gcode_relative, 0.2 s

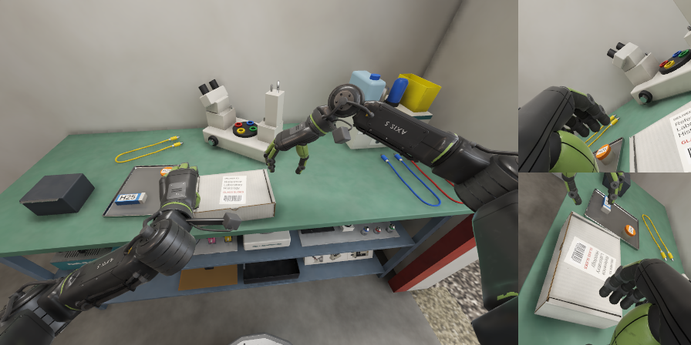R 506 -125 155, 0 4 -100, 24 97 4, 57, tips 15 11 124, 21 83 125, 4 83 125, -13 83 122, -28 86 110. L 466 120 143, 62 7 -79, -78 -8 -62, 55, tips 15 -12 124, 21 -82 125, 4 -82 125, -12 -83 122, -28 -85 109. Base. Camera 106 -10 515, 73 -8 -68, -10 -99 0

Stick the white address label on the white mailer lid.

T1 G91 G1 X9.8 Y-38.9 Z14.2 A3.2 B-0.8 C-0.9 S70.6
T1 M100 (thumb) -0.1 -4.7 0.0
T1 M100 (index) 0.0 5.2 0.0
T1 M100 (middle) 0.0 5.0 0.0
T1 M100 (ring) 0.0 5.1 0.1
T1 M100 (little) -0.6 5.5 -1.9
T2 G91 G1 X14.8 Y37.4 Z24.0 A-0.1 B2.9 C0.2 S70.9
T2 M100 (thumb) -0.1 5.7 0.0
T2 M100 (index) 0.0 -6.2 0.0
T2 M100 (middle) -0.1 -5.6 0.0
T2 M100 (ring) 0.0 -5.9 -0.5
T2 M100 (little) -0.5 -6.0 -1.5
